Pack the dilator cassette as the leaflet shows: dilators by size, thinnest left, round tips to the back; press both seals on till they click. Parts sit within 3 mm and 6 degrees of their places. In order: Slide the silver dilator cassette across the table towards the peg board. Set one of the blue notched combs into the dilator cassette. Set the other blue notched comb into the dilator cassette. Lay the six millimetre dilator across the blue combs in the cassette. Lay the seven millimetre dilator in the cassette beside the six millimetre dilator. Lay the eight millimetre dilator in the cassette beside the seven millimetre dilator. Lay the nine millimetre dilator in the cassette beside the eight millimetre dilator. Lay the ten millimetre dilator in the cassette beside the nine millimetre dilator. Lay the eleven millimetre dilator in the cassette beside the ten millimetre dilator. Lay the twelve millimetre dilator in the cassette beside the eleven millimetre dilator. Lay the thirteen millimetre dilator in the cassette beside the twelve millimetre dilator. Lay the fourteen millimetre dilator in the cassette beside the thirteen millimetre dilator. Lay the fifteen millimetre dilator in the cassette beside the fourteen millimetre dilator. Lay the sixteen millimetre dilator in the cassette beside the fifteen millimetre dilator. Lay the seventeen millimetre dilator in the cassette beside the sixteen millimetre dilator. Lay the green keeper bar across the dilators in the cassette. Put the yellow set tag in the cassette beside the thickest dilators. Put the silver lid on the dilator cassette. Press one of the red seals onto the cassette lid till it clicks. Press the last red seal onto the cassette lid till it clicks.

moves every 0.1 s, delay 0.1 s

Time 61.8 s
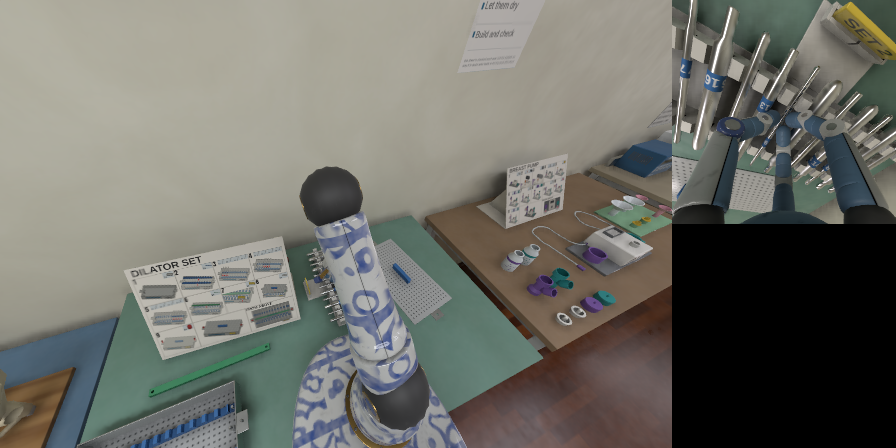C544 R501683366500600501465499594008t500487647i509506645m489506646e499553321

Rm504499500
Ri498498501m500501500
Ri497498501
Ri496497500
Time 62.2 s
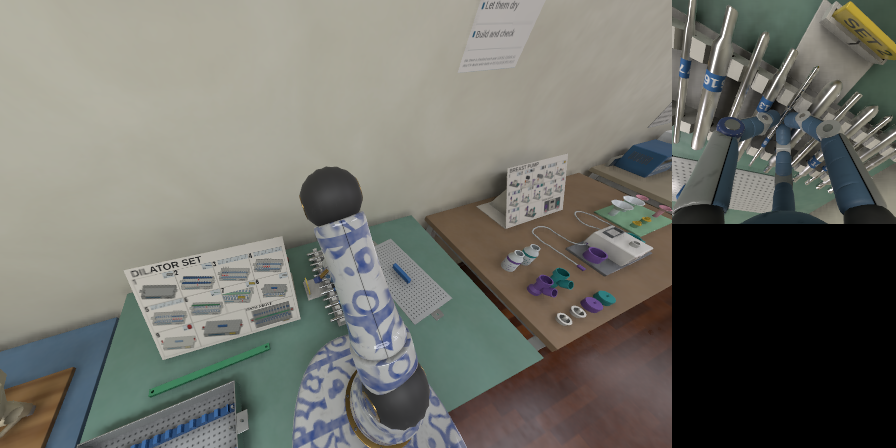C544 R501684366500600501465499594006t500486647i507505647m490505647e499553321

Rt500504498i496496496m507497497
R500502499t500509496i490493492m513493493
Rt500513493i486490488m518491489
Rm514491491
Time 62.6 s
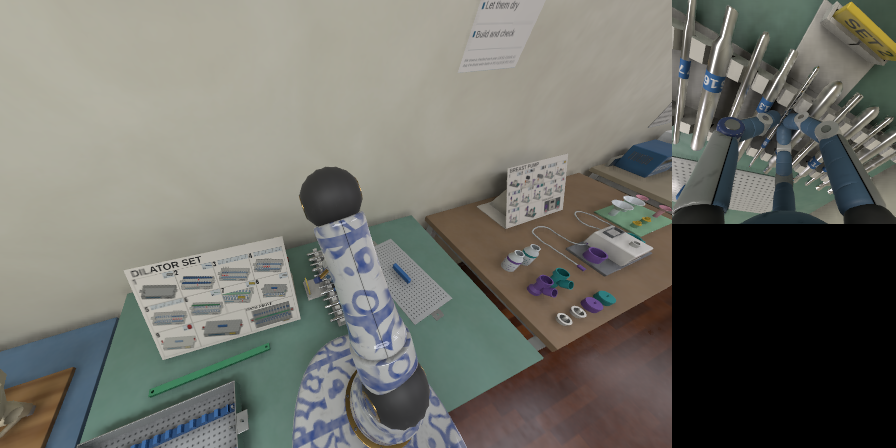C544 R501684366500600501465499594002t500487646i505504646m493504646e499553321

Rm514491491
Rt500512494i487490490
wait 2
R500488500
R499474499
